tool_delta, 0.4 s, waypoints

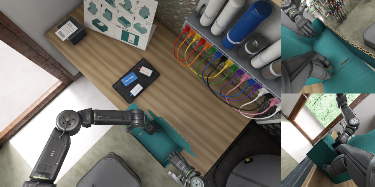R 167 1030 -119, -11 97 23, -72 -23 66, 3, tips 13 32 103, 17 47 104, 4 47 104, -10 48 101, -24 49 92. L 40 1045 42, -6 97 22, -75 -18 63, 0, tips 5 -32 104, 19 -41 100, 4 -42 96, -7 -103 98, -24 -88 86. Base. Camera 1059, 0 98 22, 100 0 0

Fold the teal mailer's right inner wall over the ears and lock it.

R500499521507500501497t506537475i500480490m500490495r500497499l501496499 L503499509497502503500t497462476i497511493m501509496r506509504l500500500 B500500500
